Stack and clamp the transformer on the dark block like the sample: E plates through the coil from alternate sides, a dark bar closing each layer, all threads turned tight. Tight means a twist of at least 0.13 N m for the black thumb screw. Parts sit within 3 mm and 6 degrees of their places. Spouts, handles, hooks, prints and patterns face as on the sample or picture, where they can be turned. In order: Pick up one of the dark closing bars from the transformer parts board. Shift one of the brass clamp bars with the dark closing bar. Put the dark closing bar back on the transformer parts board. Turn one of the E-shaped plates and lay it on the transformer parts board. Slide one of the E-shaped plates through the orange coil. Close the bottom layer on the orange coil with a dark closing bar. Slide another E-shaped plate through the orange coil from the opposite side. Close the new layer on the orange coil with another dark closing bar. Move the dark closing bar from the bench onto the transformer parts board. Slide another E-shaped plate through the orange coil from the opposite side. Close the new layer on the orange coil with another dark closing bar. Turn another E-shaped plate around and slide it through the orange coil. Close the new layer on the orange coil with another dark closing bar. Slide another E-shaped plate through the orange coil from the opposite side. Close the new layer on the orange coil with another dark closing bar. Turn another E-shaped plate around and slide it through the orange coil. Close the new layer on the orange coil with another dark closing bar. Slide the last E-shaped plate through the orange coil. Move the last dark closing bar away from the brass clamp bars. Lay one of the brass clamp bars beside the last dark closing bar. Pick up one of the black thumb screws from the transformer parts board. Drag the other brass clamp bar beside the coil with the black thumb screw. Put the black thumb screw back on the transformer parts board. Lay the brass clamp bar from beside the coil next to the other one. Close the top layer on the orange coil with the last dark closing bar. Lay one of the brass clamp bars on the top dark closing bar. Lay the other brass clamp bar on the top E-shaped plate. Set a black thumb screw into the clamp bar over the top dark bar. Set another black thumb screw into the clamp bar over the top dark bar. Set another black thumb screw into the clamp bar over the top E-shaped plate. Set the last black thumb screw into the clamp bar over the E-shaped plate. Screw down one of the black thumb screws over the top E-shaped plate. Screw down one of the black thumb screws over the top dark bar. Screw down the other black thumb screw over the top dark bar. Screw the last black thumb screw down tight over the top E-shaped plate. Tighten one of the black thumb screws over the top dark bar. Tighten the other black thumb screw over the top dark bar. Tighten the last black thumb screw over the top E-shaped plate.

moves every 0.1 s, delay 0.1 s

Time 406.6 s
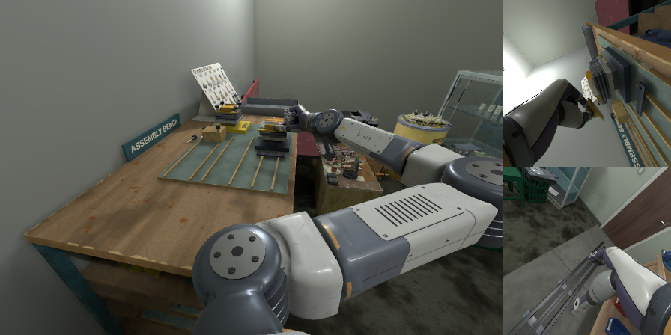C531 R642569246500600500599500512096t515488623i521606624m504606625r487607622l472604602e595546166 L523565424413530538463511408000t515459624i516446625m506455563r490458556l478458551e580548305 E583531

L495532473500492500500
L496526479500494500500
L497521486500496500500
L499516493
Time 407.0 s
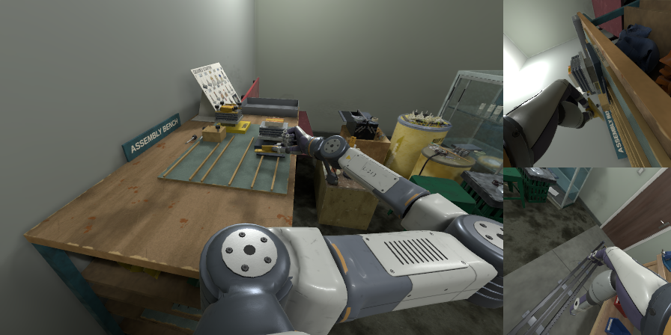C531 R642569246500600500599500512096t515488623i521606624m504606625r487607622l472604602e595546166 L521578412409530529473511404000t515459624i516446625m506455563r490458556l478458551e581567297 E583531

L500513498
L500512499t502480492r500499500
L500510500
L500507500
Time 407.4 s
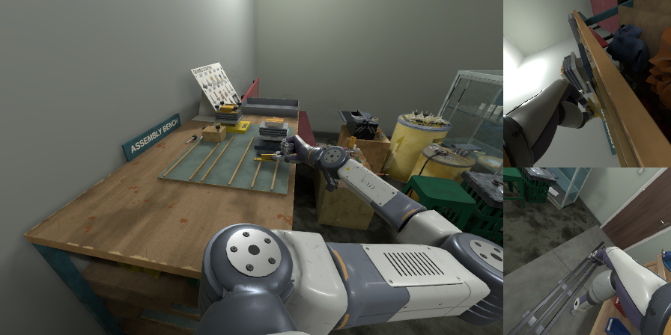C531 R642569246500600500599500512096t515488623i521606624m504606625r487607622l472604602e595546166 L520585410409530528475512404000t515459624i516446625m506455563r490458556l478458551e581573295 E583531

L500504500
L500503500
hold
hold
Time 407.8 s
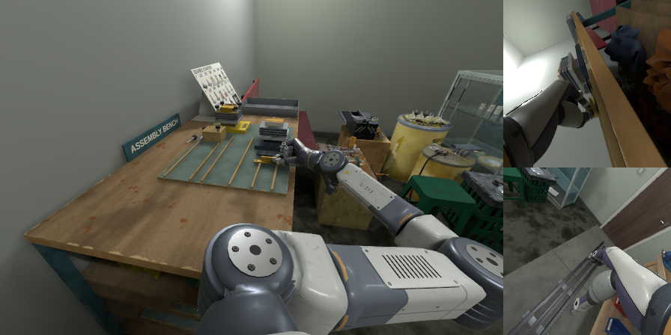C531 R642569246500600500599500512096t515488623i521606624m504606625r487607622l472604602e595546166 L520587410409530528475511404000t515459624i516446625m506455563r490457556l478458551e580575295 E583531

hold
Lt501490496i502512495
Lt501500500i500501500
Lt500502500i500498500
Lt500504500i500496500
Lt500507500i499493499m500500502r500501502l500501501
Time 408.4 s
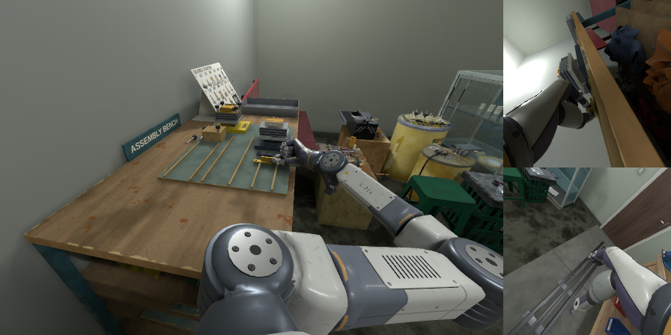C531 R642569246500600500599500512096t515488623i521606624m504606625r487607622l472604602e595546166 L520587410409530528475511404000t515461624i516444626m506455563r490457556l478458551e580575295 E583531

Lt500508500i499492499m500503504r500501504l500500503
Lt500505500i499495500m500500505l500502505
Lm500502506r500501506l500501503
Lm500500507l501502504
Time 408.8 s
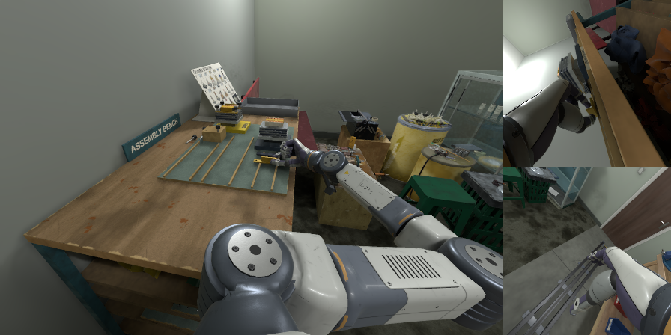C531 R642569246500600500599500512096t515488623i521606624m504606625r487607622l472604602e595546166 L520587410409530528475511404007t515469624i515437625m507457567r490459560l478460555e580575295 E583531

Li500501500r500501505
Lm500499504r500500502l501501503
Lr500500502
hold
L501496500500500499500t500507500i500494500l500500501
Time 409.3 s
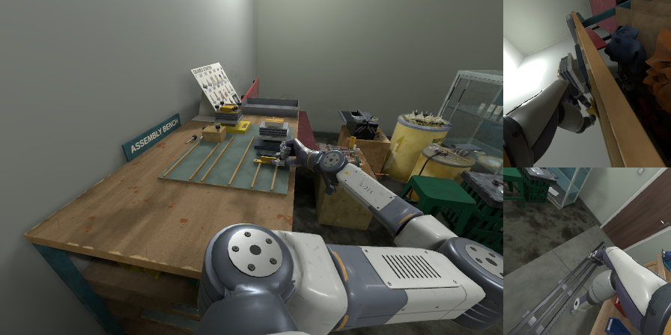C531 R642569246500600500599500512096t515488623i521606624m504606625r487607622l472604602e595546166 L520587410409530528475511404007t515469624i515437625m507457574r490460565l479461559e580575295 E583531

L502489500e502487502
L501483502499498496500e504474505
L498480506497497490500t500502500e504457512
Re500500500 L492480513496495483500e500444524
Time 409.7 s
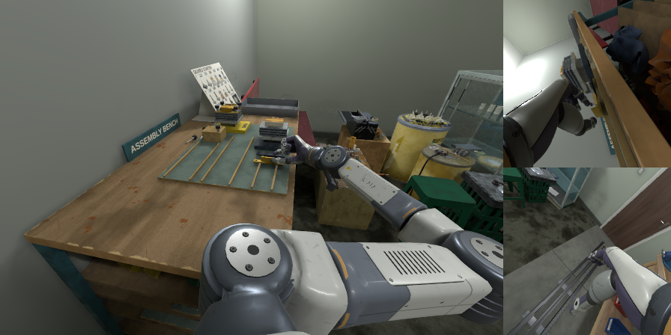C531 R642569246500600500599500512096t515488623i521606624m504606625r487607622l472604602e595546166 L521583410409533527476512404016t515475624i515432625m507456574r490460566l479461560e581570296 E583531

L486482520496494478500e492436536
L481485527496493475500e483432543
L477487532496492471500
L474488534496492469500
